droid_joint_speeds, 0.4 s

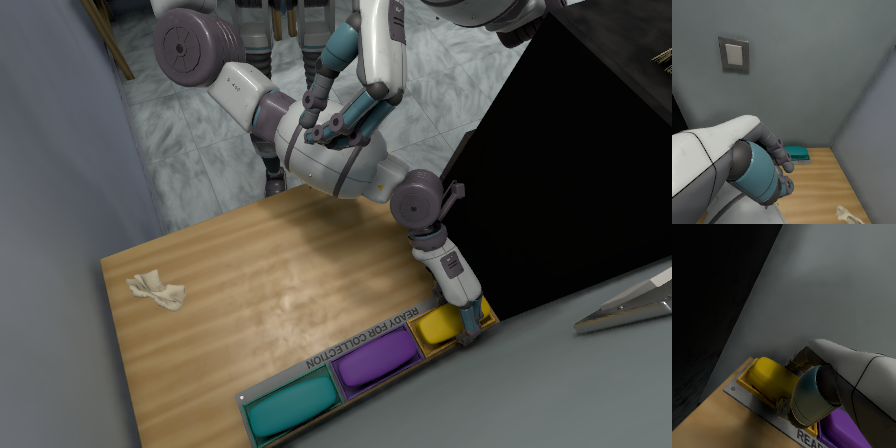R joints 54 -4 -67 57 6 -45 47, 772 275 37, 19 8 -98, 90 38 21, 56, tips 22 53 150, 31 131 153, 5 128 155. L joints 47 34 -40 130 31 -91 98, 601 28 385, 17 -60 -78, -90 -42 13, 5, tips 21 -45 153, 34 -70 155, 9 -71 154. Torso joints 562. Base. Camera 908 -6 743, -42 10 -90, 11 99 6

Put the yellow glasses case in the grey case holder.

[0.00, 0.00, 0.00, 0.00, 0.00, 0.00, 0.00, 0.50, 0.001, -0.049, 0.015, 0.001, 0.012, -0.005, -0.001, 0.018, -0.002, 0.00, 0.00, 0.00, 0.00, 0.00, 0.00, 0.00, 0.96, 0.000, 0.000, 0.000, 0.000, 0.000, 0.000, 0.000, 0.000, 0.000, 0.000, 0.000, 0.000, 0.000]
